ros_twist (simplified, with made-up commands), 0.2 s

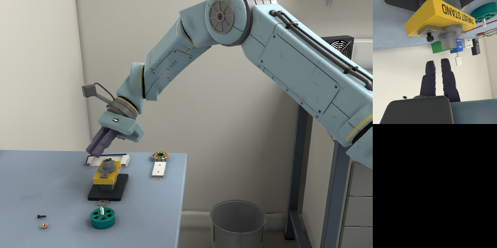R 605 -321 91, 50 66 -56, -79 62 3, 10. Base. Camera 360 487 502, 6 -92 -40, -100 -6 -1

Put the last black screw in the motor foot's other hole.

twist: {linear: {x: 0.102, y: 0.123, z: -0.017}, angular: {x: -0.88, y: 0.80, z: -0.56}}
gripper: {position: 0.010}
cmd_vel: {linear: {x: 0.000, y: 0.000}, angular: {z: 0.00}}
